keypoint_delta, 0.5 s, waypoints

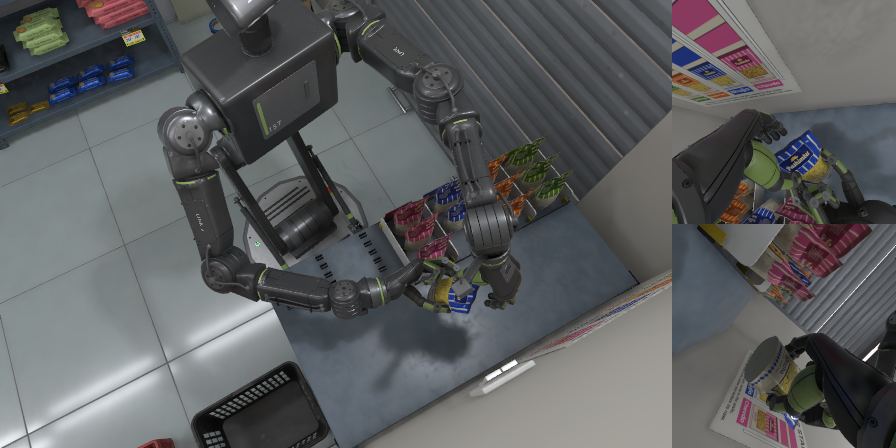R 200 982 251, 92 -3 -40, 40 4 91, 60, tips 15 10 124, 24 84 125, 6 85 125, -10 40 65, -21 39 58. L 233 910 237, -27 96 11, -81 -29 51, 61, tips 15 -9 124, 21 -85 125, 4 -85 125, -13 -85 121, -28 -88 109. Base. Camera 1170, -4 92 39, 100 4 0

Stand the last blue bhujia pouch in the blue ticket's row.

R500500500502500504498500496t500501500i500500500m500500500r500500500l500500500 L487529507504501497497498501t501499500i500500500m500500500r500500500 B500500500
